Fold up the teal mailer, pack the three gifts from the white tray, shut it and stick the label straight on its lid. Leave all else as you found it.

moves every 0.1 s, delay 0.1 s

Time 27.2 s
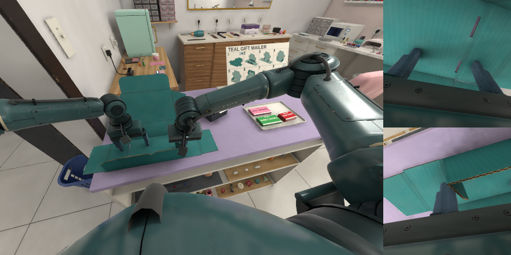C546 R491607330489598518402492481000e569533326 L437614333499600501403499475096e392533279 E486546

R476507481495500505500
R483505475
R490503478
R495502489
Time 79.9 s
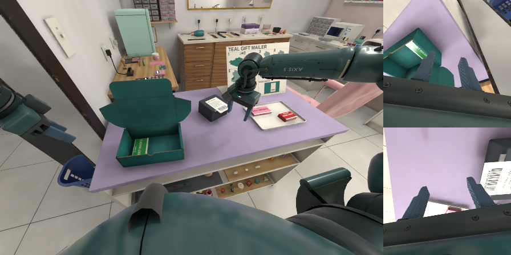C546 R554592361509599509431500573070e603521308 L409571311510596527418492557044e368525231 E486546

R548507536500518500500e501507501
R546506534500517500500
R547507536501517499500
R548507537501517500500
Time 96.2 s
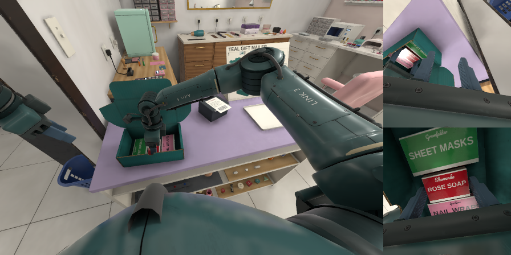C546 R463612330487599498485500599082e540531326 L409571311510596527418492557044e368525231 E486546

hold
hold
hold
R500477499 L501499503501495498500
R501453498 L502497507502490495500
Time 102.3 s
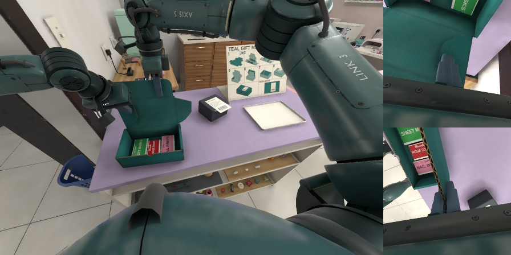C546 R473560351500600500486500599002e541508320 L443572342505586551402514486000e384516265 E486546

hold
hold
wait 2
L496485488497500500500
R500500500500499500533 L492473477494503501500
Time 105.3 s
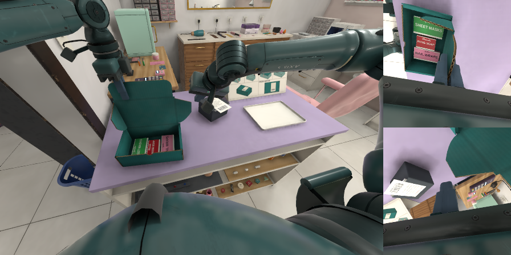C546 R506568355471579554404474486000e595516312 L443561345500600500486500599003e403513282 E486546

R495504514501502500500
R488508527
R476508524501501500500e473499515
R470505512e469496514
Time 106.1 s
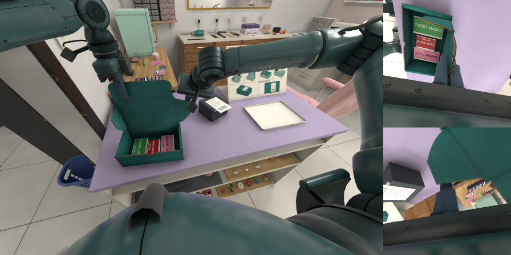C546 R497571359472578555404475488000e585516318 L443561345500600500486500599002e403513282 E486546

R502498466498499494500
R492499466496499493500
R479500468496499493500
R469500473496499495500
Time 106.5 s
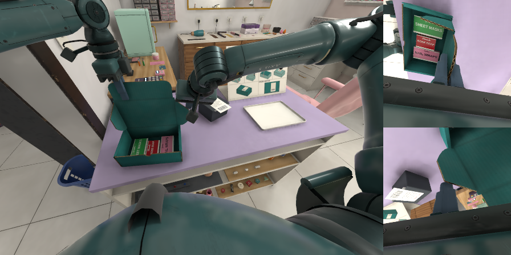C546 R495570344480583552402484488000e579511318 L443561345500600500487500599003e403513282 E486546

R467501483496499497500
R468502492497499499500e465495506
R470502501e470497504
R471502509
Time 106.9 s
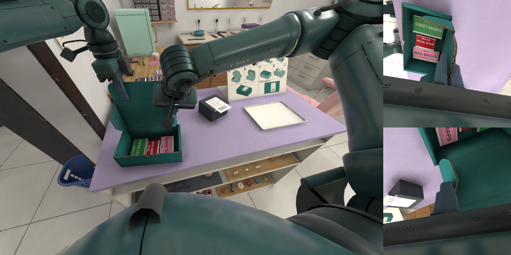C546 R483570339482586549402487488000e567509321 L442561345500600500487500599003e403513282 E486546

R477504516
R483504519
R491503513
R497501505
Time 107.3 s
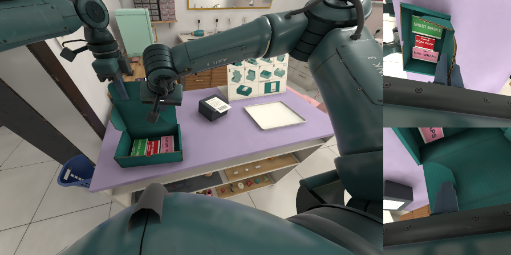C546 R475571346482586548402486488000e558510322 L442561345500600500485500599002e403513282 E486546

R500500502500500500500
hold
hold
R501500498
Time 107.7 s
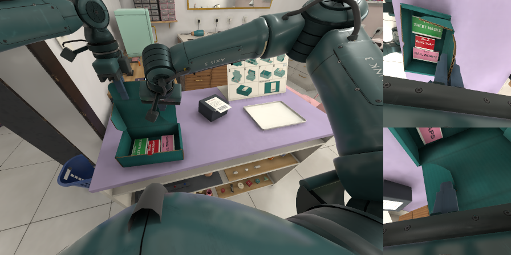C546 R474572346482586548402486487000e557510322 L443561345500600500485500599002e403513282 E486546

R505500481500500499500
R509500465501500497534 L500500500500501500540
R512504465502500497500 L500500500500501500540
R514511475502500497500 L500497500500500500536
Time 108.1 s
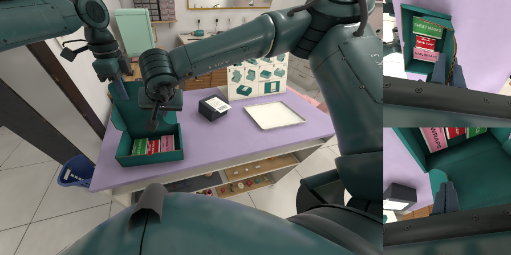C546 R477572335484586549401489487009e557508322 L443560345500600500486500599017e403513282 E486546

R521523482504501496500 L504482499503500500500
R527532483505501494500 L508465498506501501500e503480493
R525532487505500495500 L509460498507501501500e506477493
R518529494504500496500 L509466502506501501500
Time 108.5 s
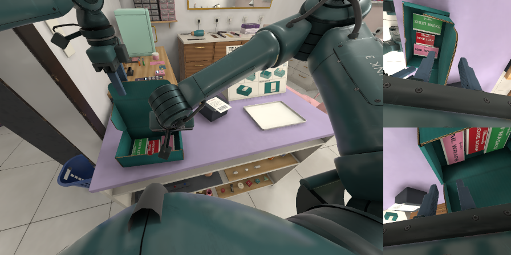C546 R487584328491583555401497487034e557510323 L445548345499600507487493599044e404506280 E486546

R510530505 L508479512506501501500
R502532515501500499500e496516506 L508490521507500501500
R499532520e495517505 L508499526507500501500
R497529519500500500466 L507504525506500500500
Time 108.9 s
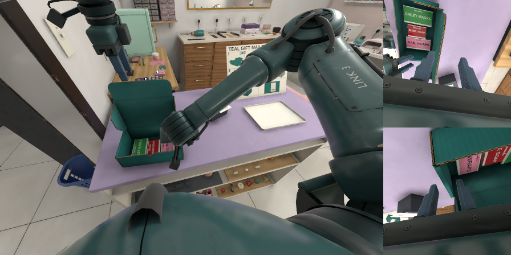C546 R490598333493582557401500488034e555517325 L449542352498599517488483598044e410504282 E486546

R498518512 L504514515504500500500
L501521503
L499516498
hold
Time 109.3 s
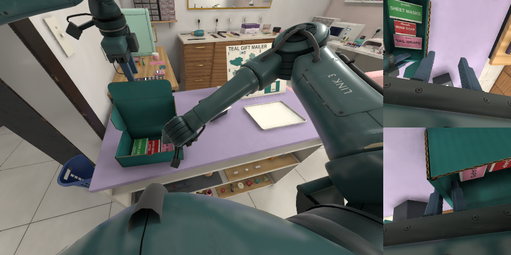C546 R489602336493582557401500488010e555520326 L450549356497598520488480597044e409507284 E486546

hold
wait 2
L500500500
L500501497
L502503482497500500500
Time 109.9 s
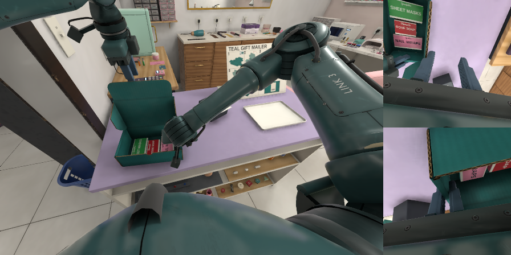C546 R489602336493582557401500487009e554520326 L450549356497598520488480597044e409507284 E486546

L503505467493500499500e487497491
L503508467491500499500e489498493
L502511475490500499500e494502498
L502517481489500499500
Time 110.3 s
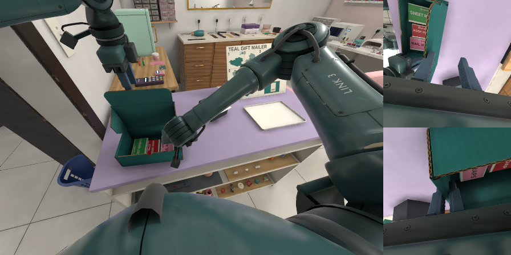C546 R489603336493582557401500487009e554521326 L451552343499600509487491599043e405507281 E486546

L501522484488500499500
L501526488487501499500
L500529493488501499500
L499528498489500499500
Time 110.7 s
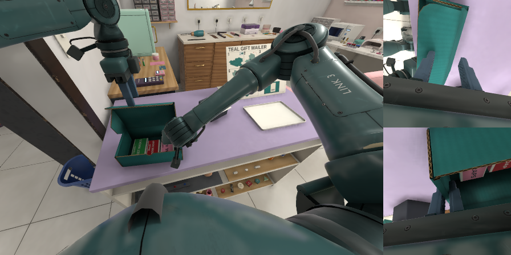C546 R489603336493582557401500487009e554521326 L452560338501600493488507599045e405511283 E486546

L499525502489500499489
L499520505491500499500
L499517506493500499500
L499511504
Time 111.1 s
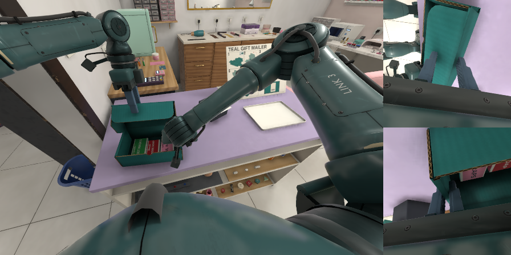C546 R489603336493582557401500487009e554521326 L452568338503597476488524596035e410518288 E486546

hold
hold
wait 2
R500500500500500500521
hold
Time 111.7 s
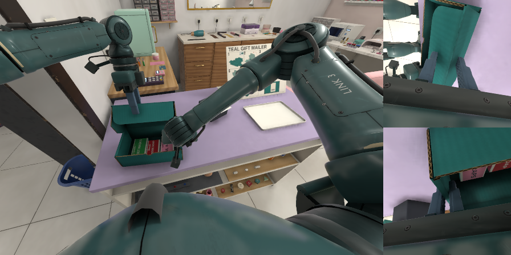C546 R489603336493582557401500487009e554521326 L452569339503597476488525596035e410519289 E486546

hold
hold
hold
hold
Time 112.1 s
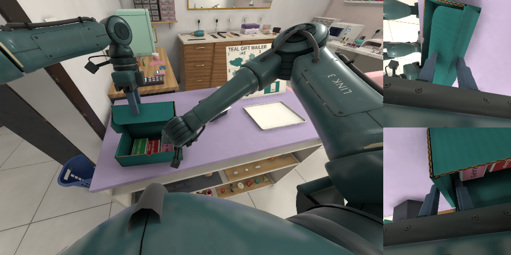C546 R489603336493582557401500487030e554521326 L452569339503597476488525596035e410519289 E486546

R500490494
R502472482
R505467480497500503500 L499503501
R510477490492499508500
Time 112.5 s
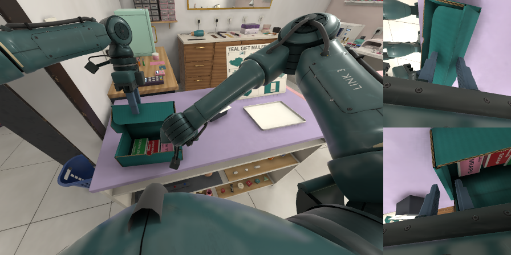C546 R490593330491583555401498487030e557515324 L452569339503597476488525596035e410519289 E486546

R516488503485497514500e564499490
R522493510479496520500e584509481
R522494512478495522500e582517474
R513496511482496520500
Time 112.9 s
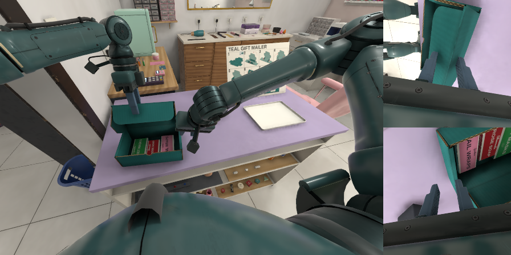C546 R498589332466589531406468486030e588518317 L452569338503597476488525596035e410519289 E486546

R499499511487497518500
R481503512493499517500
R474505511497500514500 L500504497503500501500e494495495
R484504505499500507500 L500509487511500502500
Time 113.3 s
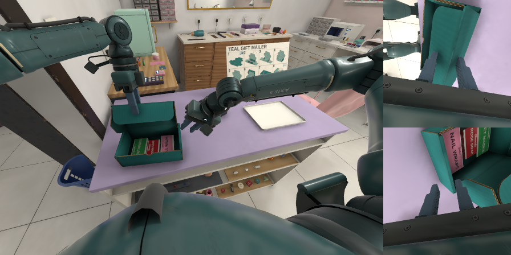C546 R494589337445581519416446490030e596524314 L452569338503597476488524596035e410519289 E486546

R495501501 L501513479517499502500
R499500500500500501500 L501514479518499502500
L501513484515500501500
L501509492508501500500
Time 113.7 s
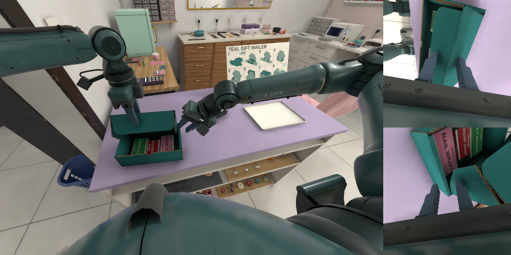C546 R492590338442579519419442490030e595526316 L453574330500600499487501599036e399516281 E486546

L500504498503500500500
hold
hold
R519491491505501487500 L500508496507500501500
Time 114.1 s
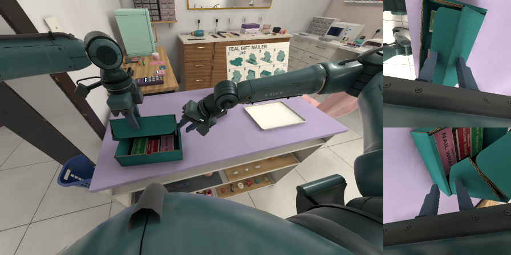C546 R492590338442579519419442490030e595527315 L453575329500600504487496599036e396516278 E486546

R539481482510502474500e502466491 L500515490515500502500e487497488
R548476478512503470500e499459488 L500522485521500503500
R545478481511503471500e495465491 L501527485524500503500
R529487489507502481500e494479495 L501531488523500502500
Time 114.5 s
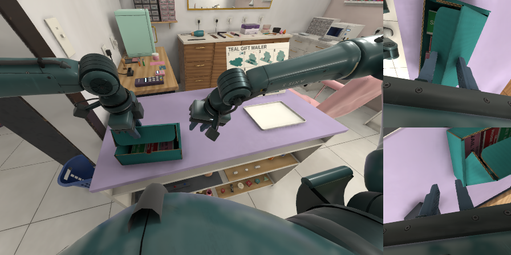C546 R509581329476591533403479487030e595512311 L453583324495595532488467594036e390516273 E486546

R511495496 L502529491520500501500
R503500500500501498500 L502518495511500501500
L501506499503500500497
L500501501500500500500
